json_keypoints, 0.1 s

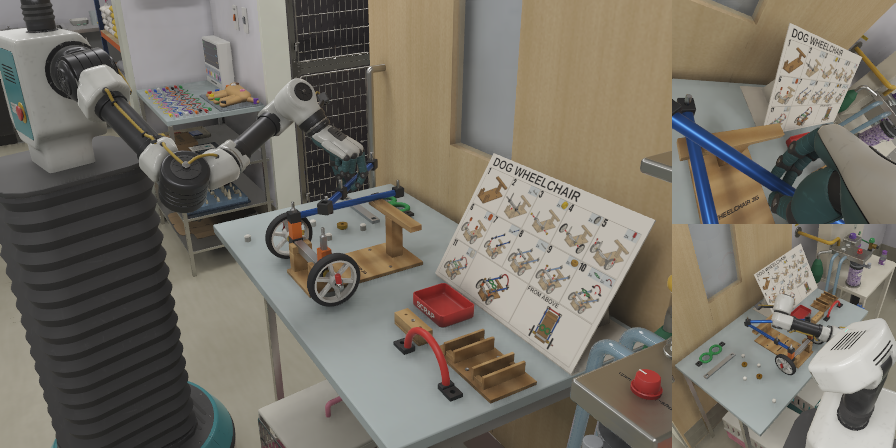R 419 -540 208, 3 -2 -100, 44 -90 3, 11, tips 15 34 124, 23 60 125, 6 60 125, -10 42 56, -22 42 51. Base. Camera -462 -1568 734, 57 70 -42, 76 -65 -5
{"arm": {"points": [415.1, -538.0, 328.4, 412.1, -526.2, 208.0, 425.7, -553.8, 208.9], "thumb": [14.7, 34.0, 124.0], "index": [23.4, 59.8, 125.4], "middle": [5.8, 59.9, 125.0], "ring": [-10.5, 42.3, 55.9], "little": [-22.2, 41.7, 50.7]}, "base": [0.0, 0.0, 0.000]}

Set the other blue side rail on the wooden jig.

{"arm": {"points": [411.7, -563.7, 325.8, 412.8, -557.7, 205.5, 418.2, -576.9, 206.3], "thumb": [16.1, 50.0, 118.8], "index": [22.1, 51.5, 122.7], "middle": [5.5, 52.5, 121.9], "ring": [-10.2, 42.2, 56.1], "little": [-21.7, 41.7, 50.9]}, "base": [0.0, -0.1, 0.000]}
